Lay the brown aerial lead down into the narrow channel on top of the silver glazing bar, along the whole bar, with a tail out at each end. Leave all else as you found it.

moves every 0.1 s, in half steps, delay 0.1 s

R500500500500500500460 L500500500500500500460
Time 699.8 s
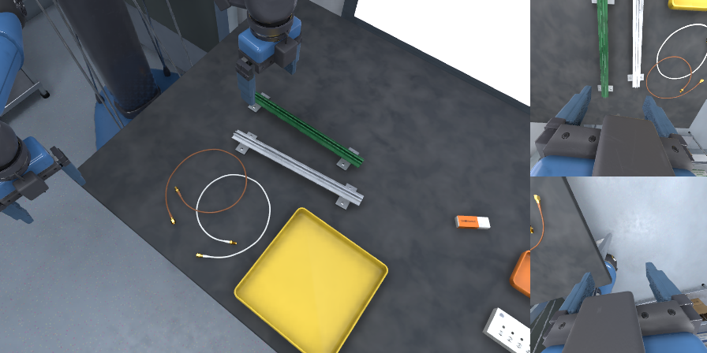C564 R408655316500600500428500431094e382617389 L504637365500600500428500431094e474604435

R511500501500492500460 L492496483499504498460
R531500504500480500460 L483490458496510498460
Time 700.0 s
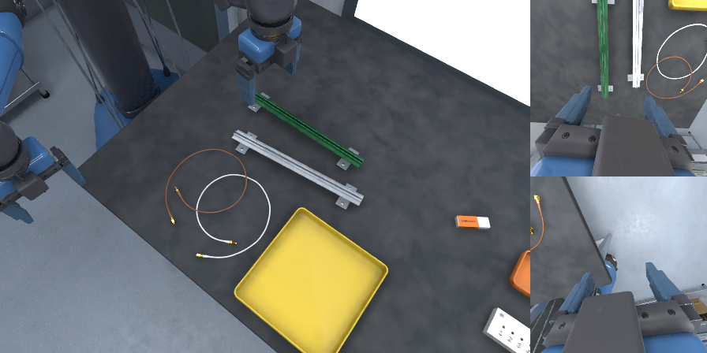C564 R408655316500600500428500431094e382617389 L504637365500600500428500431094e474604435

R544500504500464500500 L476486443497518500500
R549500505500444500500 L475486441500526500500
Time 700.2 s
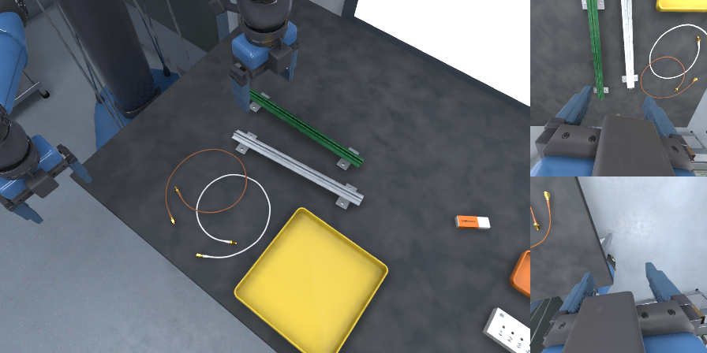C564 R412655316500600500436500423086e383617388 L502636359501600499424500435087e473602432

R552500505500432500460 L475484444500534500460
R549502505500428500460 L478484449501536502460
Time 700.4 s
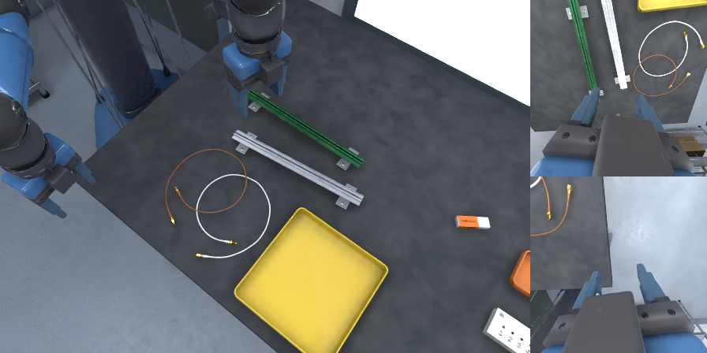C564 R418656317500600500456500410057e385616387 L499634352501600499417500444058e473598427

R549502505502426499465 L479486453501536502473
R549502505502426499500 L480486457500536500500
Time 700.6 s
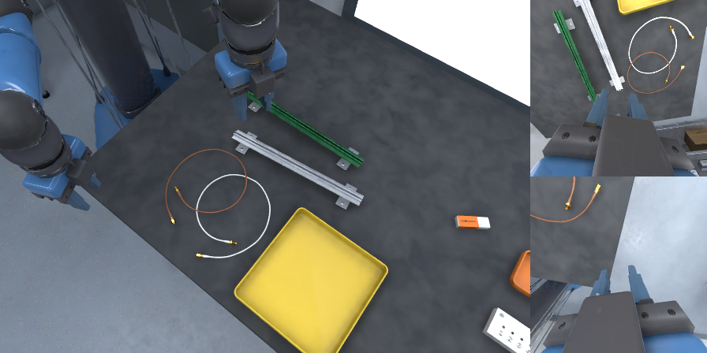C564 R424656317499600500483500401028e387616386 L496633347500600500410500456030e473594422

R548504506499426498500 L481486459500538500500
R546504505499426498500 L485484461500538500500
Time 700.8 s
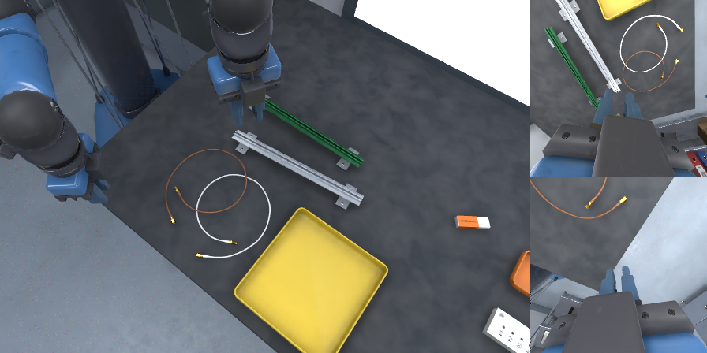C564 R429656318500600500512500401015e389615385 L494631342500600500405500470024e473591418

R546506505500426500500 L485484464500536500500
R545508506500426500500 L484486467500536500500
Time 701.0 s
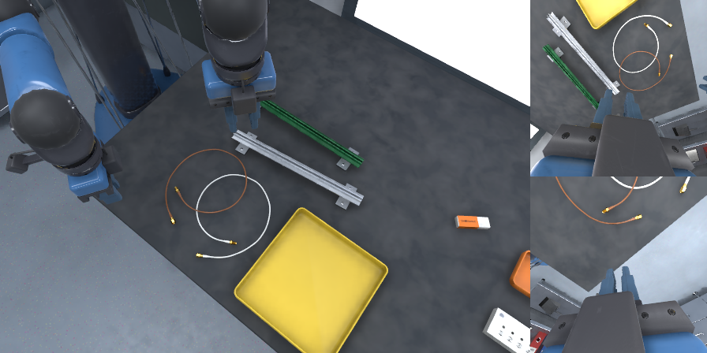C564 R434657318500600500540500408015e391615384 L493630338500600500401500484024e472587414

R542508506500426500500 L487486470500538500500
R539510505502426499500 L489484473497538500500
